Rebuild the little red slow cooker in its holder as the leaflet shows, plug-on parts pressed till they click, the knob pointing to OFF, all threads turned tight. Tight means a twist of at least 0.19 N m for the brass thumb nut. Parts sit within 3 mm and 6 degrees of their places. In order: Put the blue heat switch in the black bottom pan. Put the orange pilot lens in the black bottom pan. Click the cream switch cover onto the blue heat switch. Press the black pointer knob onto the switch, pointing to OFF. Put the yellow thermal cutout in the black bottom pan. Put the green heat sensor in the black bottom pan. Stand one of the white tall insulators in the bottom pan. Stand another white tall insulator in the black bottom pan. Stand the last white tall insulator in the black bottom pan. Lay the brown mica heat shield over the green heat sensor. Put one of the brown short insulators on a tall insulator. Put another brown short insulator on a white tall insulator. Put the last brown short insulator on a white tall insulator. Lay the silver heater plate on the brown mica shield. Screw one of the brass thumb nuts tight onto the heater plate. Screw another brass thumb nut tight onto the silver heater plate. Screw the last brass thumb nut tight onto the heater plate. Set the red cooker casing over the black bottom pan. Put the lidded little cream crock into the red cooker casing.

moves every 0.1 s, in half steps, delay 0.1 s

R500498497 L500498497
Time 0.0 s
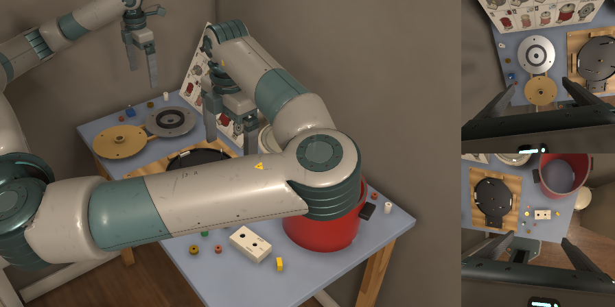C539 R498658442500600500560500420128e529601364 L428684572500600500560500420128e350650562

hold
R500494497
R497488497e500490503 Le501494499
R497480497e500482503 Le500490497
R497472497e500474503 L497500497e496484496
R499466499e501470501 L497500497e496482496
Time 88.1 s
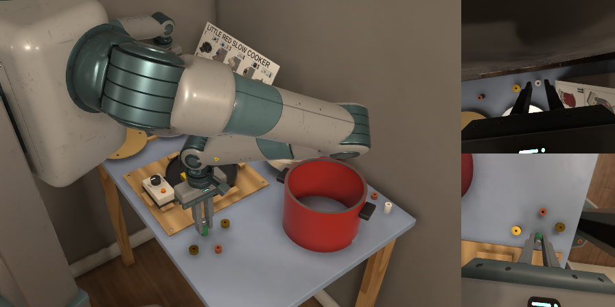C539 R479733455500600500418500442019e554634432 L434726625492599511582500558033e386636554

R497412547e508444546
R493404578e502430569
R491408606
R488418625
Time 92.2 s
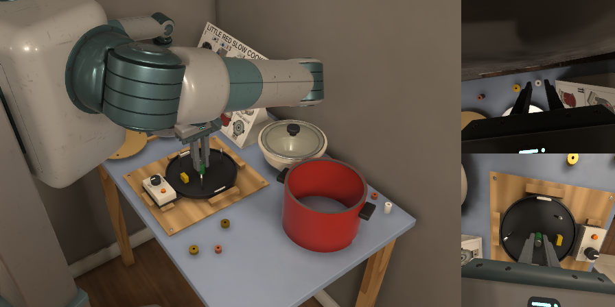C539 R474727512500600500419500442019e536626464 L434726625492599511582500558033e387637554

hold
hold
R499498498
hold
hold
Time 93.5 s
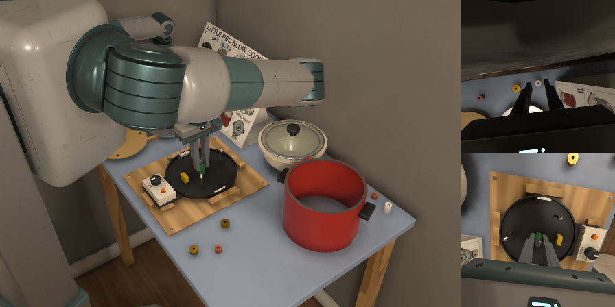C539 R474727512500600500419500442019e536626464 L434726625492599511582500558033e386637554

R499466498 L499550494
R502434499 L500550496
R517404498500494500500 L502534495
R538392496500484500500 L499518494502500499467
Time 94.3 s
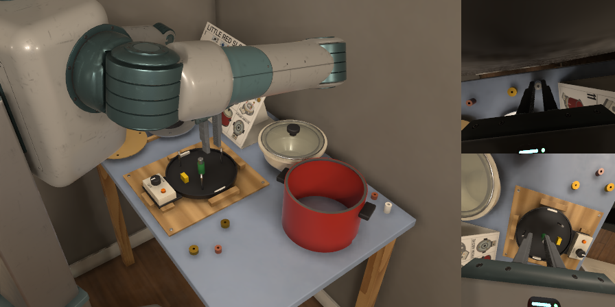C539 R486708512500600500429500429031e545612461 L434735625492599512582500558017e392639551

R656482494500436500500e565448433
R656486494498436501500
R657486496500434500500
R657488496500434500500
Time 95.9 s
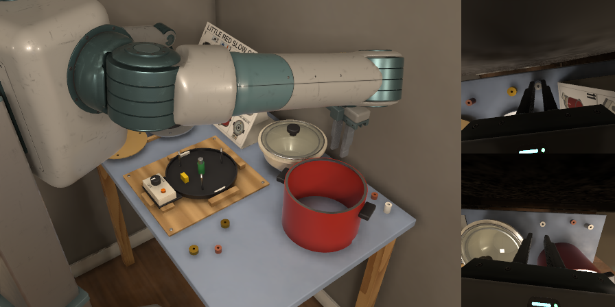C539 R579715510499600500551501414031e565606434 L434735625492599512581500558017e392639551

R529566496
R513536498501492497500 L496498497500500500500
hold
hold
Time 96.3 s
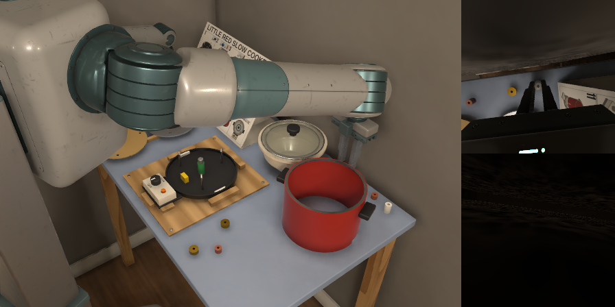C539 R584725510499600500557500418031e560615439 L434735625492599511582500558017e392639551

hold
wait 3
R496496500
hold
R496496500
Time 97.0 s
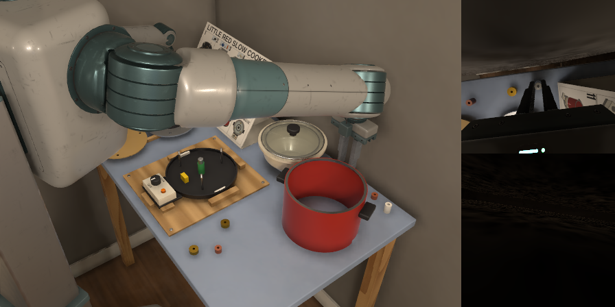C539 R584726510500600500558500419031e560616439 L434735625492599511582500558017e392639551

hold
hold
L500468487
L504440473
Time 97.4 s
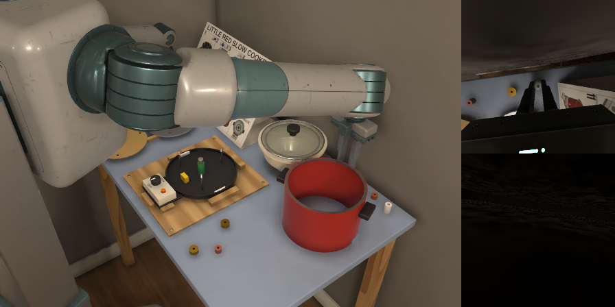C539 R584726510500600500558500419031e560616439 L434735625492599511582500558017e392639551

L511424443500498500500
L516424413500496500500
L521438384498494501500e425520494
L527450365497492499500e438522489
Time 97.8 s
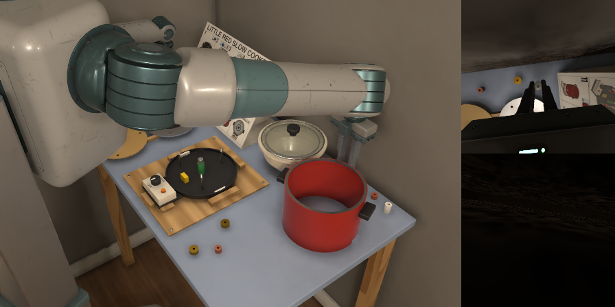C539 R584725510500600500558500419031e560616439 L436725616492599512581499559017e380641552

L530460352497492499500
L533464346497492499500
L533466346
L533466346498494501500
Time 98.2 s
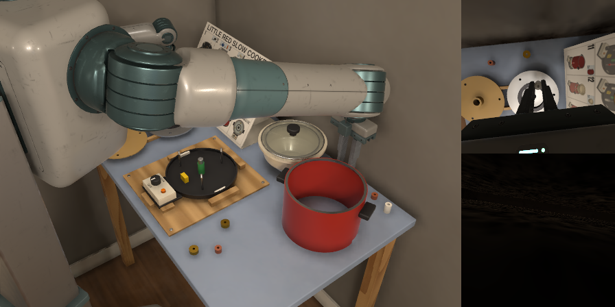C539 R584725510500600500558500419031e560616439 L440719594492599512578499562017e370645550

L533466346498492501500
L534466348498492501500e515532477
L533466346498492501500e524530477
L536466347497492499500e529516487
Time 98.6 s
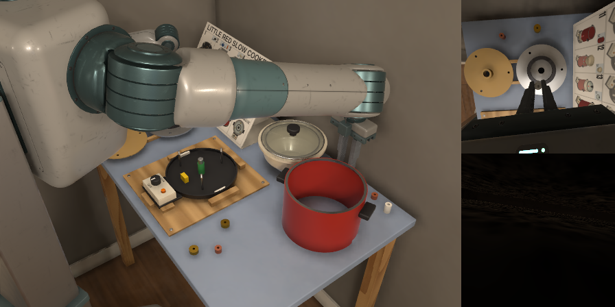C539 R584726510500600500558500419031e559616439 L446714571491599512576499565017e368650546

L535466345497492499500e537504497
L534466348497492499500e545496504
L533464346498492501500e556504496
L532466347e565500496
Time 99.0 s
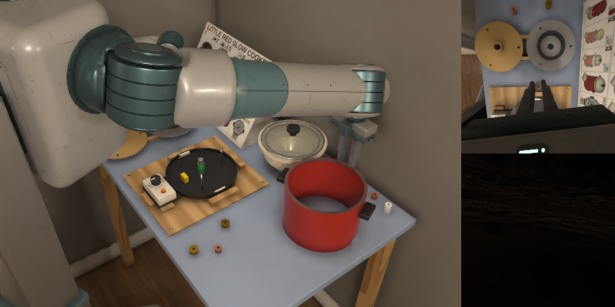C539 R584726510500600500558500419031e559616439 L451709548491599511573499568017e372652544

L532478356498494501500e568508488
L529496368498494501500e564518476
L521526397e547530469
L514548430e526532467
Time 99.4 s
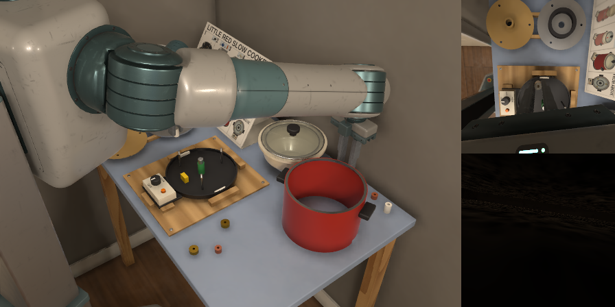C539 R584726510500600500558500419031e559616439 L456706526490599511571499570017e381653543

L507548461e511524477
L503532483499498498500
hold
hold
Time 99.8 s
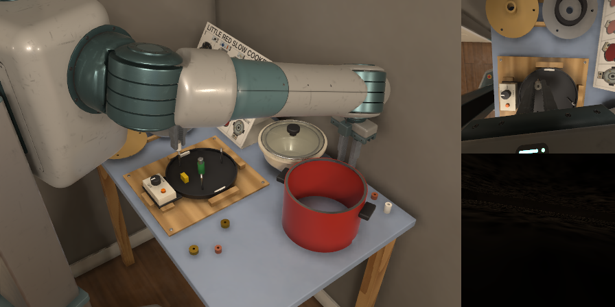C539 R584726510500600500558500419031e559616439 L457713520490599510570500571017e384657538

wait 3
L497500499
L497502499
L497506499
L497508499
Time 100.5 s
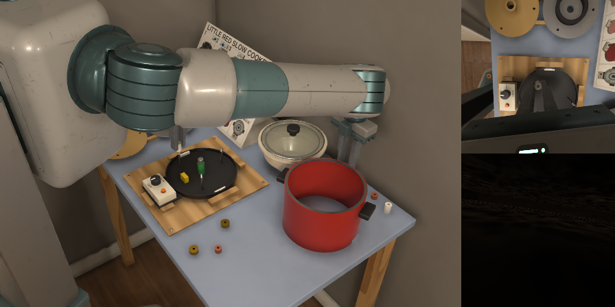C539 R584726510500600500558500419031e559616439 L457713520490599510570500571017e383658538

L497510499
L497510499
L497510499
L497508499
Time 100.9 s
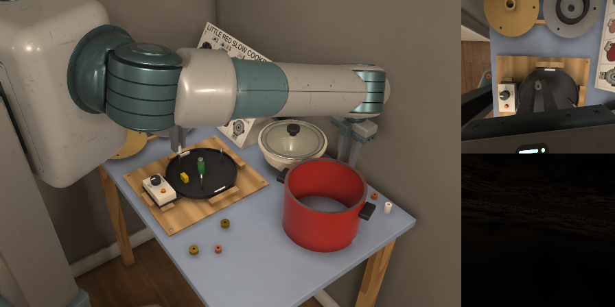C539 R584726510500600500558500419031e559616439 L457715520490599510570500571017e383658538

L499506498
hold
hold
hold
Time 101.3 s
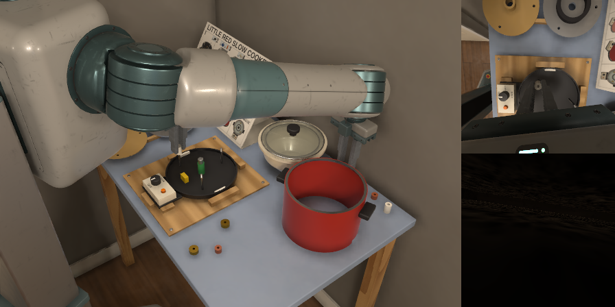C539 R584726510500600500558500419031e559616439 L457716520490599510570500571017e383659537

L497514499
L497532499
L497550499
L497562499
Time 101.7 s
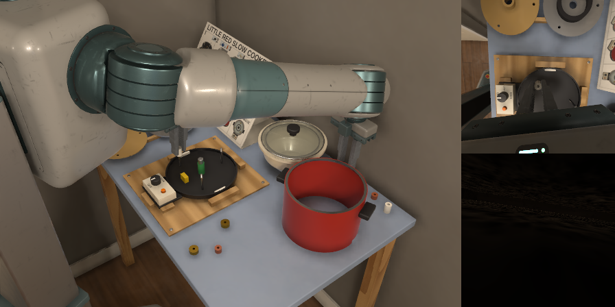C539 R584726510500600500558500419031e559616439 L457718520490599510570500571018e383659537

L497560499
L497550499
L499534498
L499520498500500500512e502500499
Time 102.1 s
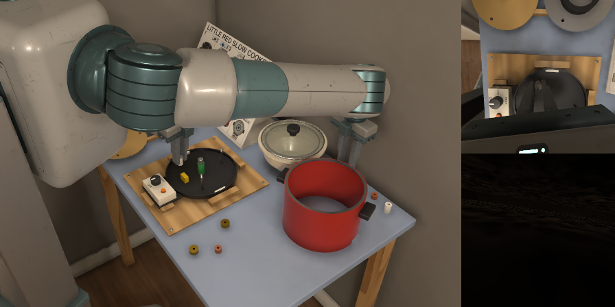C539 R584726510500600500558500419031e559616439 L457728520490599510570500571017e382662534

hold
hold
hold
hold
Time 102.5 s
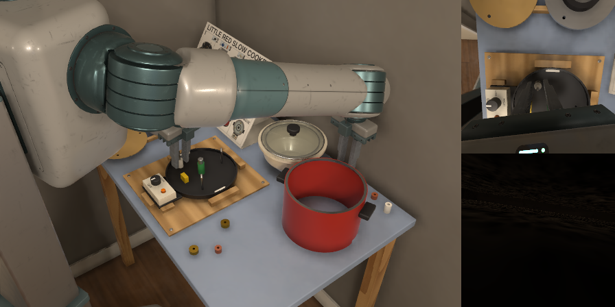C539 R584726510500600500558500419031e559616439 L457730520490599510570500571029e382662534

hold
R497518499 L497470499
R497538499 L498440501
R497554499 L497404504
R497552499 L497386511499502498500e511464535
R497538499 L494390532499504498500e505454545
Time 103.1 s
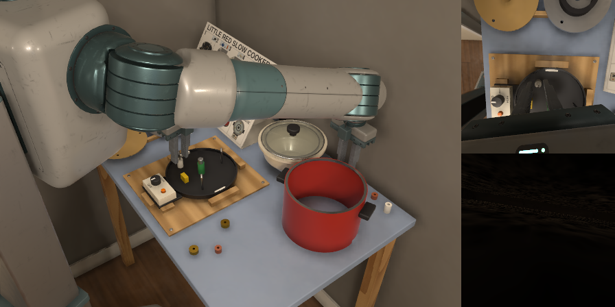C539 R584730510500600500558500419031e557619441 L457723520490599510570500571029e382661535

R497520499500500500469 L492406558496508497500
L489436589494510496500
L488462612494512496500
L486480626493514495500
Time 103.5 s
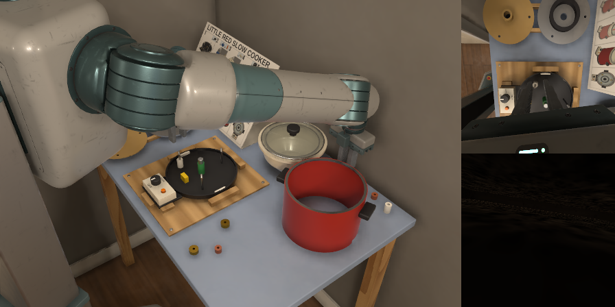C539 R584735510499600500558500419019e554623443 L457709525492599509572500569029e381654543

L485488633493516495500
L484492636492516493500
L485492638494516492500e464450534
L484494636494516492500e472452532
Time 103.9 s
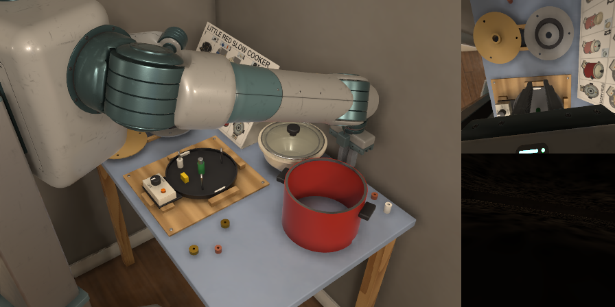C539 R584735510499600500558500419017e554623443 L455706547495600505578501563029e374646549

L483492634495514494500
L486494617495512494500
L488494596495510496500
L491496561
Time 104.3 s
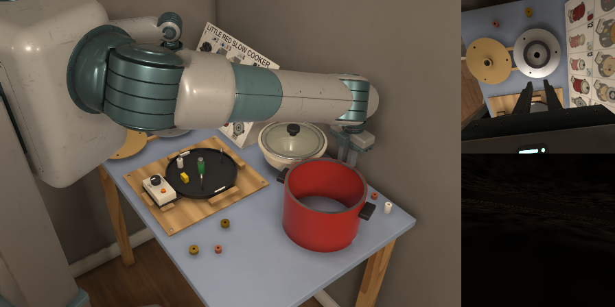C539 R584735510500600500558500419017e554623443 L453705568498600501582501557029e369639554

L494496532
L497496513
hold
hold
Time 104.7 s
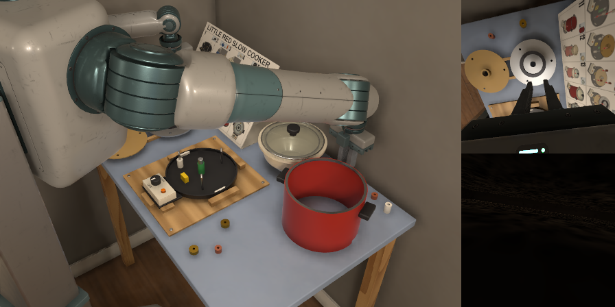C539 R584735510500600500558500419017e554623443 L452705576499600499584501554029e369637555

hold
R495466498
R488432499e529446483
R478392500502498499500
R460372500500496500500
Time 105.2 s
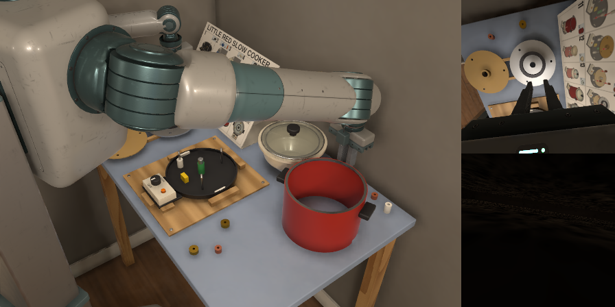C539 R583732511500600500558500419017e556620442 L452705576500600500584501554029e369637555

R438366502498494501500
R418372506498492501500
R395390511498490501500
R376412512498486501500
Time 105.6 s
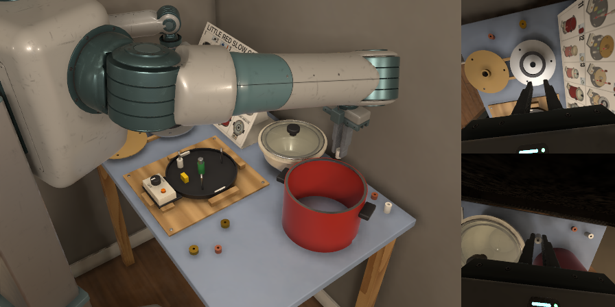C539 R576713511501600501560500420018e564605436 L452705576499600500584501554029e369637555

R361434515499484503500
R351450516499484503500
R347468518499484503500e481480546
R345482517498484501500e473486557
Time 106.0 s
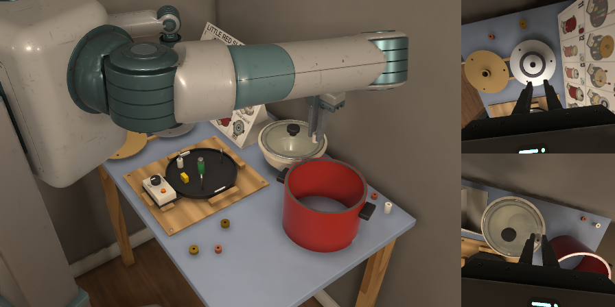C539 R559702514501600500565500424017e565597436 L452705576499600500584501554029e369637555

R345494518498484501500
R343502518498484501500
R345508517501484502500
R345510517501482502500
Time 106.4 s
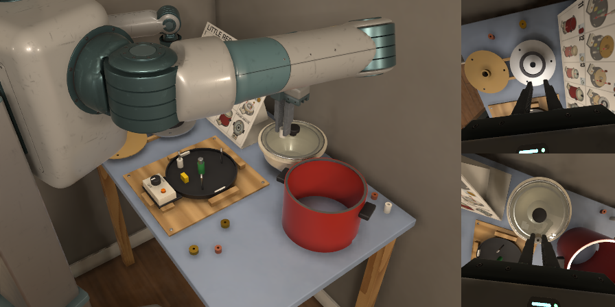C539 R533699517500600500572499431017e561595445 L452705576499600500584501554029e369637555

R345510517501482502500
R345512518500484500500
R353524517500484500500
R369538516500486500500
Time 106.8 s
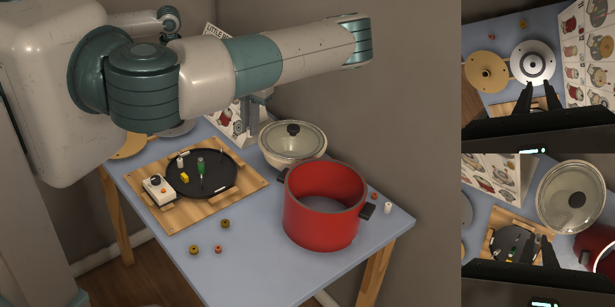C539 R508701520500600500578500438017e553598457 L452705576499600500584501554029e369637555

R401556508501490502500
R435566504501494502500e451548536
R467552501
hold
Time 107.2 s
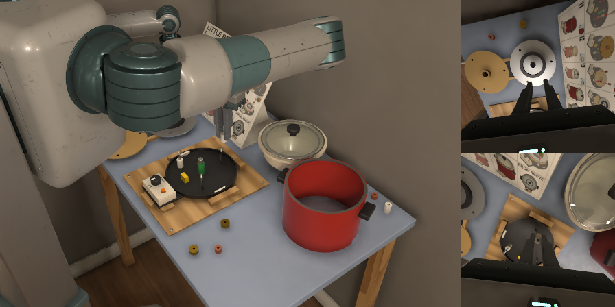C539 R492707523500600499582499442017e543605466 L451705576500600500584500554029e369637555

hold
hold
R500500496
hold
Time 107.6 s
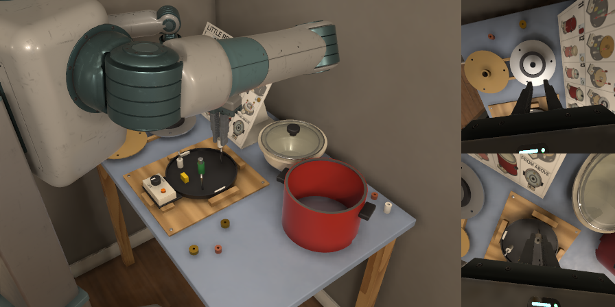C539 R489713523499600500582500443017e541607467 L452705576500600500584500554029e369637555

hold
hold
R503498496
hold
R503498496
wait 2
R501500497
R501504497
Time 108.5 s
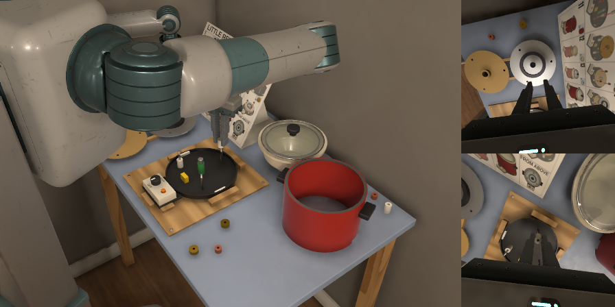C539 R490713523499600500582500443017e542607467 L451705576500600500584500554029e369637555

R501508497
R501510497
R501510497
R501508497
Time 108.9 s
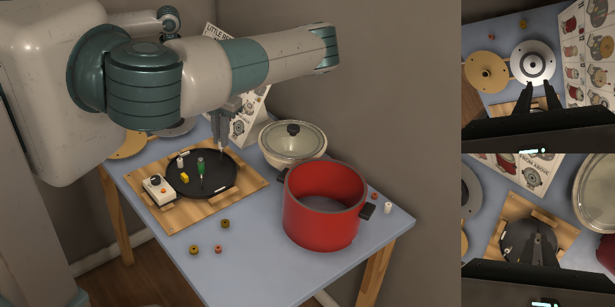C539 R490714523499600499582500443017e541608467 L451705576500600500584500554029e369637555

R501508497
R501508497
R501508497
hold
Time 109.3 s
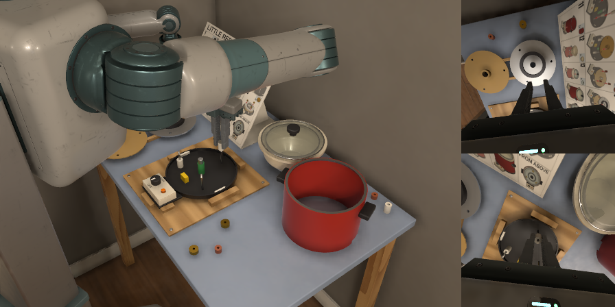C539 R490715523499600499582500443017e541609467 L451705576500600500584500554029e369637555

hold
hold
hold
R498516496
R498532496
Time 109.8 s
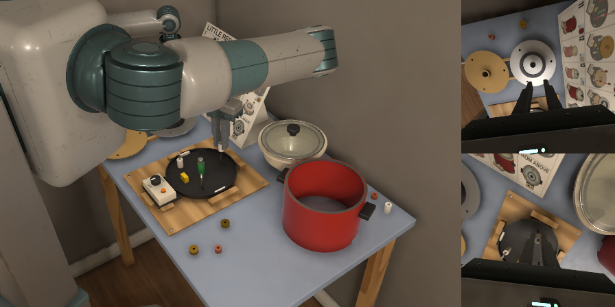C539 R490716523499600500582500443017e541609467 L451705576500600500584500554029e369637555

R500550496
R501558497
R501558497
R501552497
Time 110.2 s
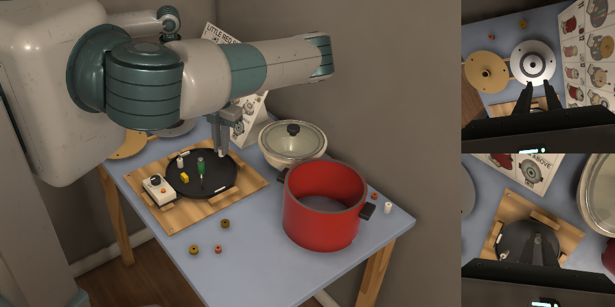C539 R490723523499600499582500443017e539614467 L451705576500600500584500554029e369637555

R501534497
R501520497502498499511
hold
hold
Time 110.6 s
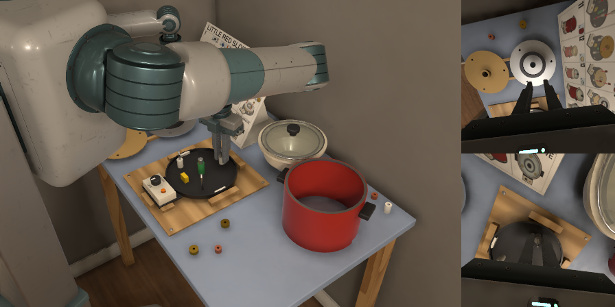C539 R490730523499600499582500443029e537618467 L452705576500600500584500554029e369637555

R499498498500500500500
hold
hold
hold
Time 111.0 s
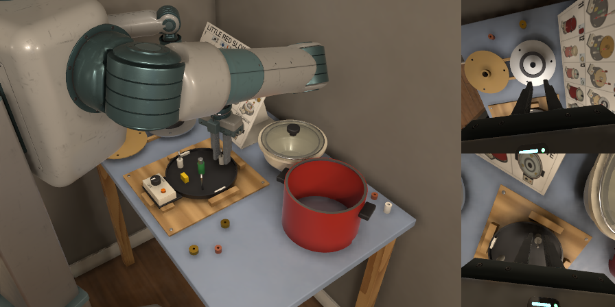C539 R490730523500600500582500443028e537619467 L451705576500600500584500554029e369637555

R501466497
R501432497
R508392494
R519376488500502500500
R549382477500504500500
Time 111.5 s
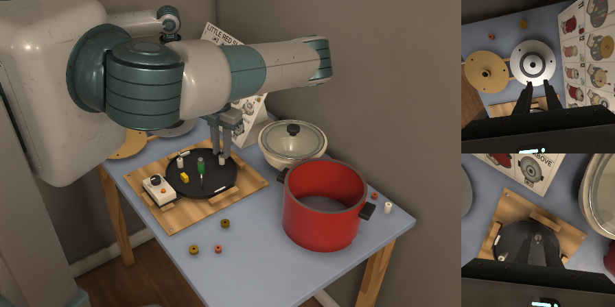C539 R490722523500600500582500443028e540613467 L452705576500600500584500554029e369637555

R578404464500508500504
R610432452498510501500
R628454443498512501500e578452415
R638466441498512501500e574462408
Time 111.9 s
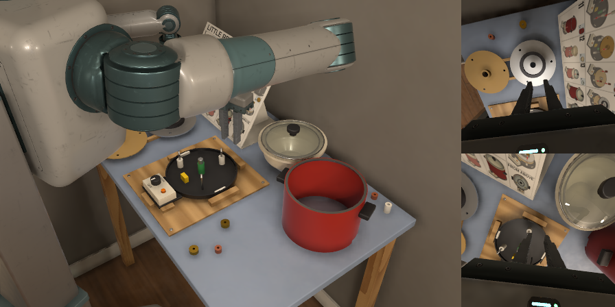C539 R500706519500600500581500441032e550602460 L451705576500600500584500554029e369637555

R642472439500512500500
R642474439500512500500
R642474439499512498500
R642476439499512498500
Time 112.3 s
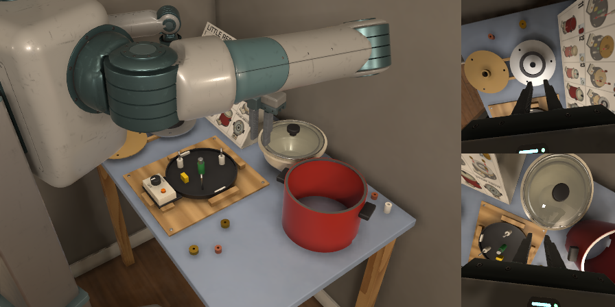C539 R522702510499600500577501436032e562596444 L452705576500600500584500554029e369637555

R642478439499512498500
R643480438500512500500e538482407
R644484440500512500500e531484412
R643488438500512500500e526486419
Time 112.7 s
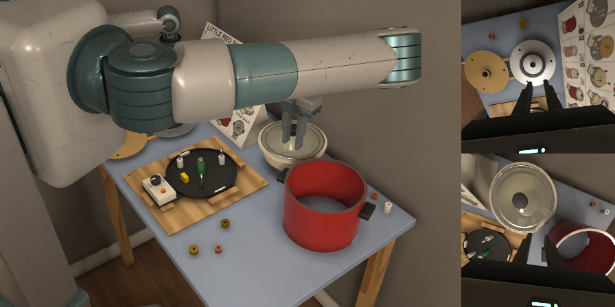C539 R544698501500600500572500431032e569593428 L452705576500600500584500554029e369637555

R643492438499512498500
R643494438499512498500
R643498441499512498500
R638516441500512500500
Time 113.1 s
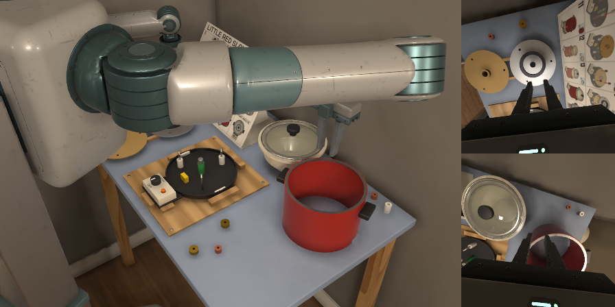C539 R566697491499600500568500426032e573591415 L452705576499600500584501554029e369637555

R631540444502512499500
R619568448501510497500
R609590453501510497500
R601606455499508498500
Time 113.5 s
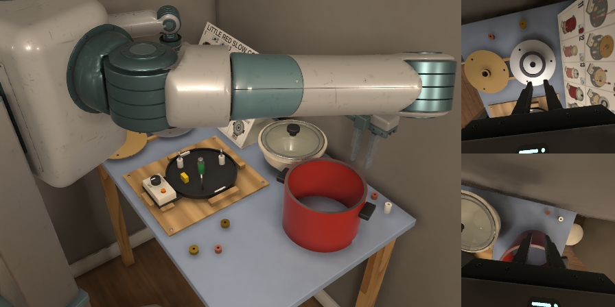C539 R587702483499600500563501422032e574595408 L452705576499600500584500554029e369637555

R594610459501508497500
R581600465501508497500
R566582471
R544554480
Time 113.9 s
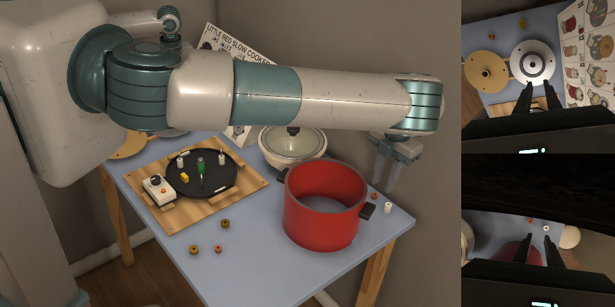C539 R603718476499600500559500420032e572606410 L452705576499600500584500554029e369637555

hold
hold
hold
R497498499
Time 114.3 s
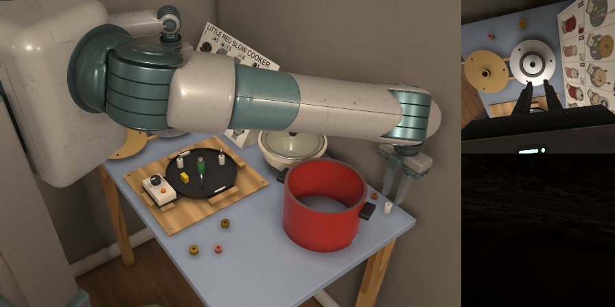C539 R608725474499600500558500419032e570612412 L452705576499600500584501554029e369637555

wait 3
R496496500
R495496503
hold
hold
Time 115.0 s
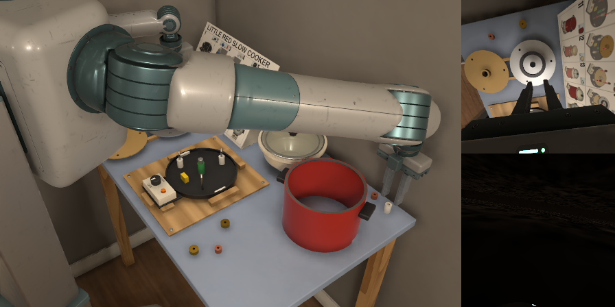C539 R608726474500600500558500419032e570611412 L452705576499600500584501554029e369637555

hold
hold
R497518499
R497538499e485528532
R495552498e481540537
